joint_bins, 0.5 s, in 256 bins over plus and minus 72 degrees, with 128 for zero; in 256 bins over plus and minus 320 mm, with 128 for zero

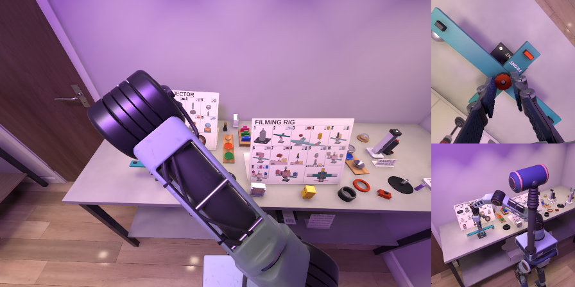R joints -59 47 -30 83 26 57 146, 470 371 108, 0 0 -100, -84 55 0, 27. Torso joints 406. Base. Head 0 46. Camera 1 136 694, 70 0 -72, 0 -100 0

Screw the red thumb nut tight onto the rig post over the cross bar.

129 127 130 128 126 127 119 72 128 128 128 128 128 128
